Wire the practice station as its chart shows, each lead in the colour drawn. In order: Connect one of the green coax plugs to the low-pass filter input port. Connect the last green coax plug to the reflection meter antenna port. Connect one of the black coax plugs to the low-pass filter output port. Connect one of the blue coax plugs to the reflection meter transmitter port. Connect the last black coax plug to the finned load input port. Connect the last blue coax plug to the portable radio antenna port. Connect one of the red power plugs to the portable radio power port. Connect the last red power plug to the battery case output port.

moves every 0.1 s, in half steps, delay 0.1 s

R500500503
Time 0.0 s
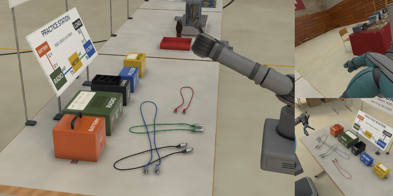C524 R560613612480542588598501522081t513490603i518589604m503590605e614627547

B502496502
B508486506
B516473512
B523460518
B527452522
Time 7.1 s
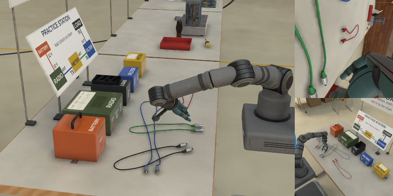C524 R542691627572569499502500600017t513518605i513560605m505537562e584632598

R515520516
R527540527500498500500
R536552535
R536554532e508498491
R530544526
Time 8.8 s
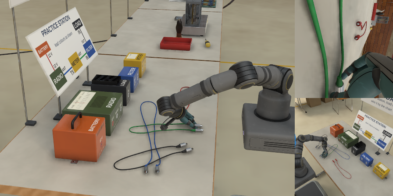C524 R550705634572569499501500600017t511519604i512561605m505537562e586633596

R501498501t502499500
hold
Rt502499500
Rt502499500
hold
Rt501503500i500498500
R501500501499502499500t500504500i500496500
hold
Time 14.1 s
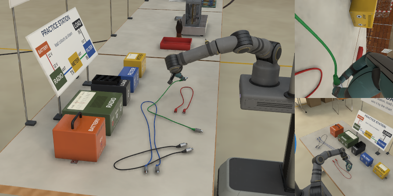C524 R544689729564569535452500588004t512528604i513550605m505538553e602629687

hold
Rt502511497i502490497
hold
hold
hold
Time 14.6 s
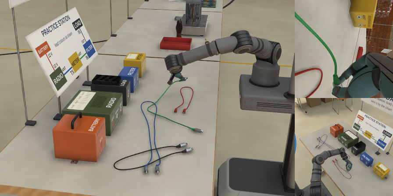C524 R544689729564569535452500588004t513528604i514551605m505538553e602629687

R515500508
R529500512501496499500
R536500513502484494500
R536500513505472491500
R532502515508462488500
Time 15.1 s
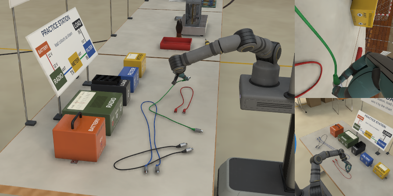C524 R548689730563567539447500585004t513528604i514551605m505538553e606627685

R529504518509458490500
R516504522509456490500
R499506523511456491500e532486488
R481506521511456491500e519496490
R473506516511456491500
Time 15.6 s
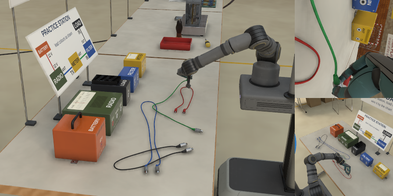C524 R552690735551558563422500563004t513528604i514551605m505538553e616622680

R468504512511456494500
R468504509510456495500
R465504509508454497500
R466504508508454497500
R465504509507454498500
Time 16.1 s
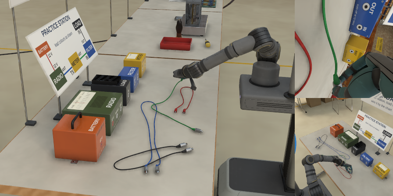C524 R544691738528551582405500532004t513528604i514551605m505538553e620623677

R468504509506454500500
R467502511503454500500
R467502511501454501500
R465502509500454500500
R465504509497454500500
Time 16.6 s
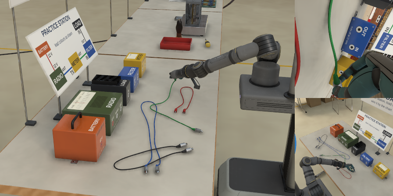C524 R535691740497547588400500497004t513528604i514551605m505538553e624629673

R465504512496454499500t503511496i501488495
R465502512494454498500t503510497i501489496
R467502511493452496500t503511496i502488495e480570496
R467502511490452496500t501510497i501490497e462536509
R465502512490454496500t501513496i502488496e445500523
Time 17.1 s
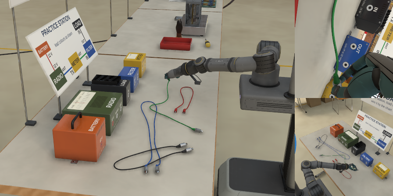C524 R526692742468551580407501462004t514528604i513550605m505538553e625646668

R464502514488454495500t500512496i501489496e433472534
R465502512488456492500t501514495i503486495e427444550
R465502512487456491500t500511496i502488496e423434563
R464502514488456489500t501514495i503486495e425426575
R464502514487456488500t501516494i502483493e428428588
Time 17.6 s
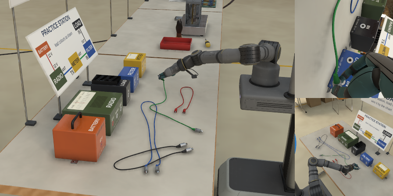C524 R518693744446559560426501433003t514528604i514551605m505538553e610640676

R464500514488456487500t502518493i503481492e432442595
R465498512486456485500t502521491i503479490e440466589
R465500512488458484500t502523490i504477489
R465502512489458482500
R464502514490458481500t503519492i502479491
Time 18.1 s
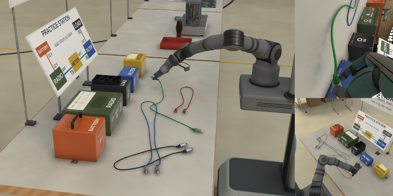C524 R509694745437570534453500412002t513529604i515550605m505538553e596629696

R464504514492460479500t503512496i501487495
R464506514493462481500t502509497i501490497
R465506512496466483500
R471504509496478489500t501512496i502487495
R479504506t501514495i503484494
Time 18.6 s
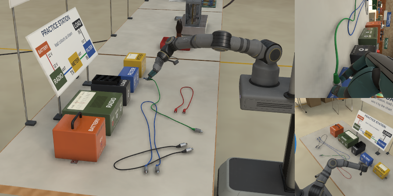C524 R501695748441580512481501402003t514529604i513551605m505538553e585636713

R489502501t501517494i503482493
Rt500510497i502489496
R499498501
hold
Rt500510497
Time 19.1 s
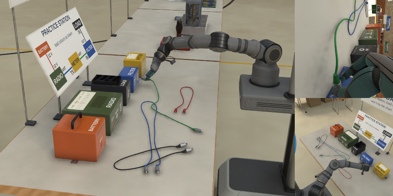C524 R499696748442581510483500401004t514528604i513550605m505538553e584638718

R499498501
R493498502500496503500
R486498504502494504500
R479500506500492506500
R479500506500492506500
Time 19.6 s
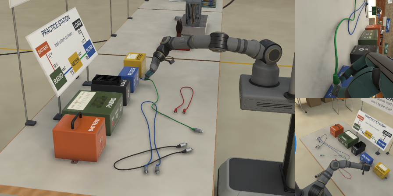C524 R498695748441580509485500401004t513528604i513550605m505538553e583639719

R482498505
R486498504
R490498505
R492500503
R492498503t500512496
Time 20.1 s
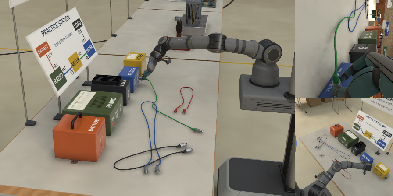C524 R494695749439579507488500401004t514528604i513550605m505538553e582641723

Rt500514495i502487495
Rt500517494i502484494
Rt500519492i503481492
Rt501521492i504479491
R497500503t501523490i505477489
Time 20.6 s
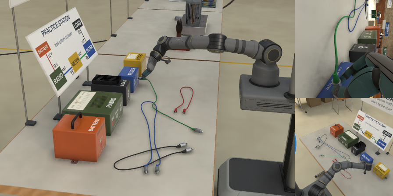C524 R494695749439579507488500401003t514529604i514550605m505538553e582641724

hold
Ri504477489
R493500505t501522490
R489498506
R486498507
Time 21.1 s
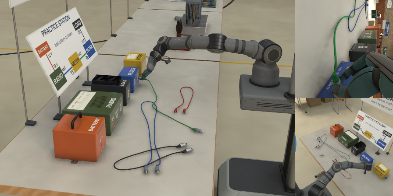C524 R493695749439579507488500401002t514530604i514550605m505538553e582642724

R483498507
R481500507
R481500510
R488506508t501514494i502482492
Rt501515494
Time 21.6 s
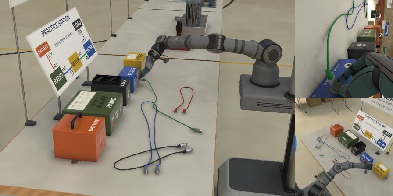C524 R491694750439579507489500401000t514535602i515547604m505538553e582643727

Rt501515493i502480490
Rt501510496i501485493
Rt501505499i500490496m500500501
Rt500499500i499495498m500499502
Rt500498501i499497499m500499504
Rm500500502
R498506506t500496501i499500500m500501503
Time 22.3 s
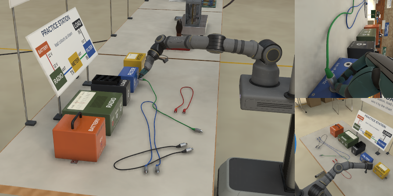C524 R490694750439579507488500401000t513535602i514547604m505537555e582643728

R499502504t500491502i499506501m500501503
R500500503t500487502i499510501m500501504
R500498500t500489502i499510501m500500502
Rt499491501i499508500m500500502
R503496500t499494500i500503500
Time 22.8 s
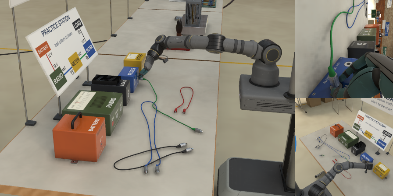C524 R490694750439579507488500401011t514524604i513556605m505538559e582643727

R513504498t499495500
R522510496t499496500i500499500m500500501
R531514492t499500500
R532512494t500502500
R522508496m500499501
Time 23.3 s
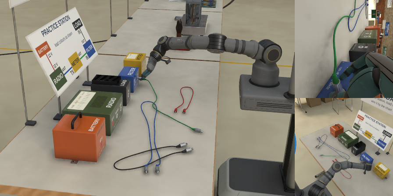C524 R494696749439579507488500401017t513519604i513558605m505538561e582642724

hold
R503502500
Rm500500501
Rm500500501
Rt500502500i500497500
R500500503t500505500i500495500
R500502503i500495500
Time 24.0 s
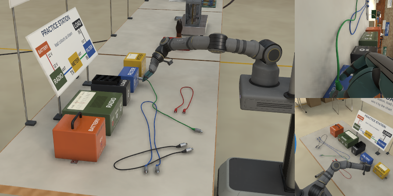C524 R496696748439579508488500401013t513521604i513557605m505537562e583641721

Rt500504500i500495500
Rt500504500i501495500
Rt500504500i501495500
Rt500504500i501495500
Rt500504500i500495500
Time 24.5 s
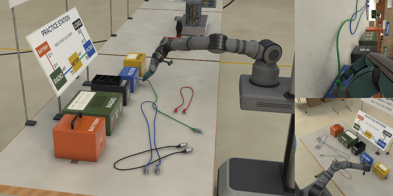C524 R496697749439579507488500401003t513528604i514549606m505537563e583641721

Rt500504500i500499500
R499496501t500505498i501494497m500500499
R497494500t501510496i502489495m500500497
R497494500t501514494i503484493
R497496500m500500497
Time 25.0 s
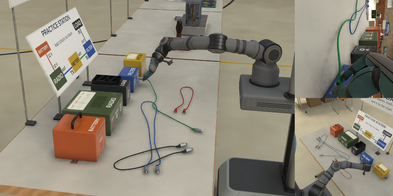C524 R496696749439579508488500401000t514530604i514547605m505537561e583641721

R496498502t500514495m500500497
R493498502t500509497i499492497
R489496504t500510496i499492496m500500497
R486496504t500512495i499490495
R486496504t500514495i501487494m500500497
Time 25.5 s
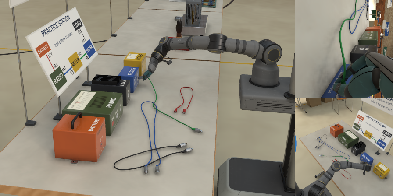C524 R495696749439579507488500401000t515534603i516542603m505537557e582641722

R483496504t499513495i502488494
R479496506m500500498
R478496507m500501498
R481494507t498515493i502488494
hold
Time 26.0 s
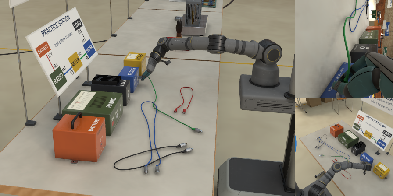C524 R493697749439579507488500401000t518535603i514541603m506538553e582643724

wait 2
Rt496513494
Ri502484492
hold
Rt496510496i501488494
R496490502t499503499i501496499
R500490500t500499500i500501500
R501492499t499499500i499501500
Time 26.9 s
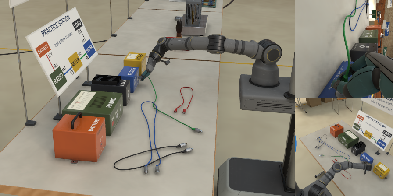C524 R493696749439579508488500401000t521535603i516543605m506538553e582643724

R504494498t499498500i500501500
R504494498t498498500i500502500
Rt497494501i499507500m500500501
Rt494488501i499512500m500499504
Rt491487501i498513500m500498506
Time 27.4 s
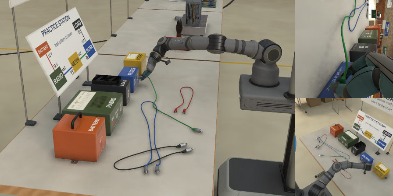C524 R493696749439579508488500401001t520530603i515549605m506538553e582642723

R507500501t491488500i498508500m500499506
R513502501t496497500i498502500m500500505
R517504499m500500504
R517504499t501503500m500500502
Rm500500502
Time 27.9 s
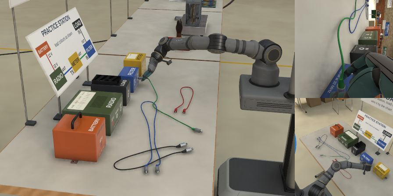C524 R495696748439579507488500401015t512519604i513558605m506536561e582641722

hold
hold
R503492500i500499500
R503486500t500503500i500496500
hold
Ri500496500
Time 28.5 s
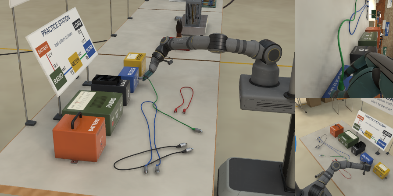C524 R497695748439579508488500401013t512521604i513557605m506536563e583640720

Rt500503500i500496500
Ri500496500
Rt500503500i500496500
Rt500503500i500496500
R499504501i500496500
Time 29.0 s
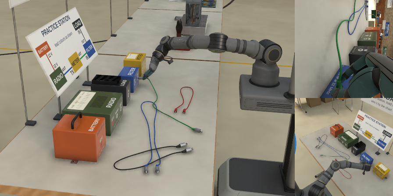C524 R497695748439579508488500401005t513526604i513551605m506536563e583640720

R497508503t500503500i501496500
hold
Ri500497499
R496500502t501509497i502489496m500500498
R493500502t502516494i503483492m500500497
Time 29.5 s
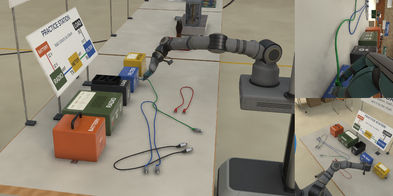C524 R496696749439579507488500401002t513528604i514548606m506536563e583641721

R490498502t502519492i504482491
R489498504i503481492m500500497
R488498505m500500497
R486498507t500518493
R485498505i504481491m500500497
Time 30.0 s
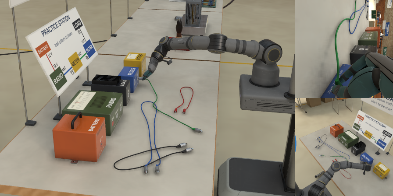C524 R495696749439579507488500401000t515529604i514546605m506537559e582641722

R482498505
R481500507
R483500507m500500498
hold
hold
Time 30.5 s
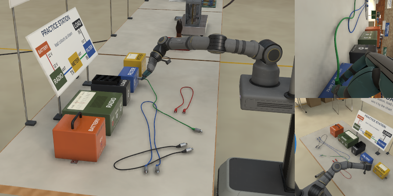C524 R494696748439579507489500401000t515529604i514546605m506537556e582642724

Rm500501498
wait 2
R493500507
R502500504
R506500502
R509500502e504486493
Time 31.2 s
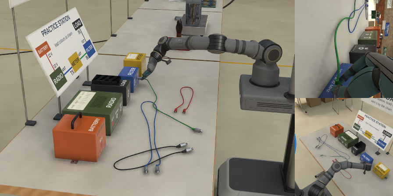C524 R494696748439579507488500401000t514529604i514546605m506538553e582642723

R509498502
R506498502
Rt503518493i504481491
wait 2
R503496503t502509497i502490496
R504492501t499500500i500499500
R510482501t500499500i500501500
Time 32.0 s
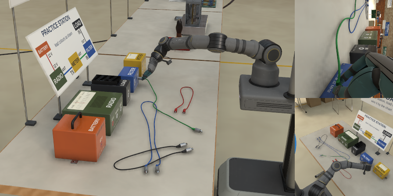C524 R495696749439579507488500401000t513529604i514546605m506538553e583640722

R521470497t500498500i500501500
R543454490500502494500t500498500i500502500
R564448479498504485500t500495500i499507500m500500502
R572456452497508473500t500490501i499512500m500500503
R568474424494512465500t500492501m500500504
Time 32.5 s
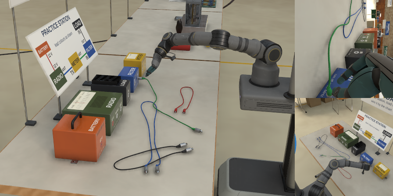C524 R502689747441581508487500401005t512526604i513549606m506538553e585634716

R556490400493514459500m500497505
R546500391492514458500m500499505
R540504388492512458500m499500505
R537506389490512460500
R537506389489514461500m500500502
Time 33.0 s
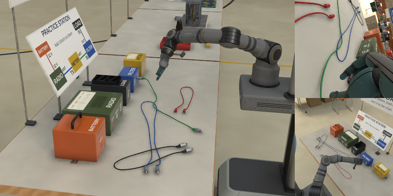C524 R515687726468594508477500403017t512519605i513560605m506536560e593628701

R537506389488514460500m500500501
R537508391488514460500
R537508391486514461500
R537508391486514461500
R536508390485514463500
